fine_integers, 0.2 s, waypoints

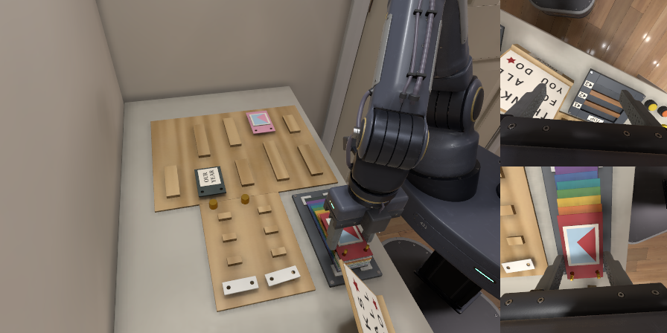R 404 -109 53, 0 0 -100, -94 35 0, 57. L 460 183 196, 0 0 -100, 0 100 0, 110. Base. Camera 747 60 551, -42 -58 -70, -83 56 3
40362,-10946,5310,17900,-25798,-39,5723,45953,18326,19623,-3,-31398,0,11000,0,0,0

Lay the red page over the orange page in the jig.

40352,-10934,4856,17900,-25800,-39,5237,45971,18329,19611,-2,-31407,-1,11000,11,-4,6
